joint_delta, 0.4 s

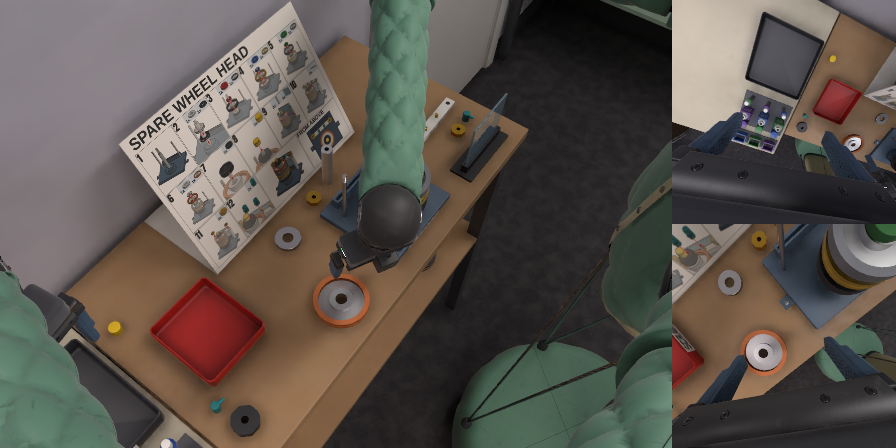R joints 89 5 -107 117 -107 89 151, 510 174 968, 21 -16 -96, -60 -80 1, 107. L joints -30 117 20 101 111 -73 20, 708 595 1186, 0 0 -100, 0 -100 0, 110. Torso joints 777. Camera 297 659 1903, 26 -47 -84, -88 -47 -1

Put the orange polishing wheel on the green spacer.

R478443458422441484438503 L500501500501500500501500
